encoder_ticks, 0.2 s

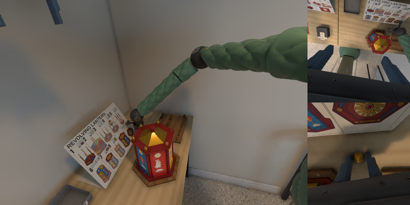R joints 79 52 -118 83 86 -52 21, 779 -453 17, 0 0 -100, 23 -97 0, 31. L joints 121 20 -94 89 -62 96 -110, 737 -65 747, 0 0 -100, 0 -100 0, 110. Torso joints 873. Base. Camera 350 162 710, 39 -79 -48, -92 -39 -9
2949,2635,702,2997,3028,1453,2292,31,3422,2276,975,3064,1347,3145,795,110,873,0,0,2048

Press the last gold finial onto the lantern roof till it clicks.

2949,2635,703,2996,3030,1453,2291,0,3422,2275,975,3063,1347,3145,794,110,873,0,0,2048
